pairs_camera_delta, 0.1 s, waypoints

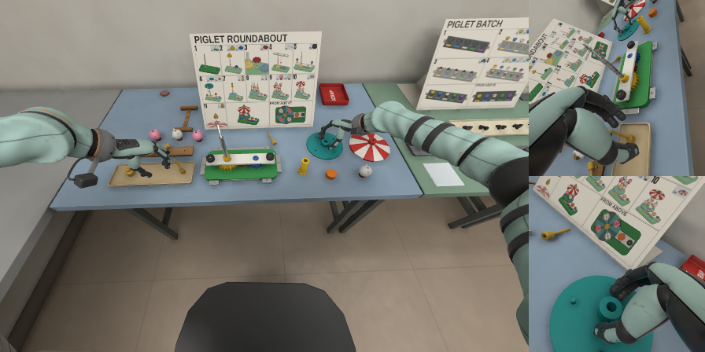R 220 -123 671, -37 62 69, -36 -78 51, 41, tips 12 13 104, 20 66 105, 6 67 105. L -275 -19 482, 0 55 84, -72 59 -38, 32, tips 13 -17 104, 20 -61 106, 5 -61 105. Base. Head 1 46. Camera 518, 0 -54 -84

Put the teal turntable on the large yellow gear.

R: position x=+0 y=+0 z=+0 rotation rx=+0.2 ry=+0.4 rz=+0.0 grip=-11 thumb thumb_x=+0 thumb_y=+6 thumb_z=+0 index index_x=+0 index_y=-6 index_z=+0 middle middle_x=+0 middle_y=-6 middle_z=+0 | L: position x=+1 y=+0 z=+0 grip=-1 thumb thumb_x=+1 thumb_y=+0 thumb_z=-1 middle middle_x=-1 middle_y=+1 middle_z=+0 | base forward=+0 left=+1 turn_left=+0.0 | head pan=+0.2 tilt=-0.5
